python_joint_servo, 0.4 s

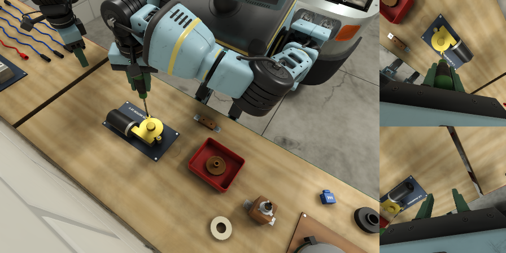R joints 151 59 -95 106 -71 104 -111, 470 -317 1024, 0 0 -100, -34 -94 0, 46. L joints 142 1 -79 79 107 -103 -65, 459 -65 1047, 2 -1 -100, 55 -84 1, 29. Torso joints 323. Base. Camera 725 272 1494, -45 -28 -85, -57 82 3
right.servo_j([2.629, 1.024, -1.656, 1.844, -1.231, 1.821, -1.944])
right.gripper.move(0.046)
left.servo_j([2.483, 0.011, -1.382, 1.382, 1.866, -1.804, -1.126])
left.gripper.move(0.029)
torso.move(0.323)
base.move(0.000, 0.000, 0.000)

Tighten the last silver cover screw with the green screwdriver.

left.servo_j([2.444, 0.012, -1.341, 1.388, 1.834, -1.825, -2.071])
left.gripper.move(0.000)
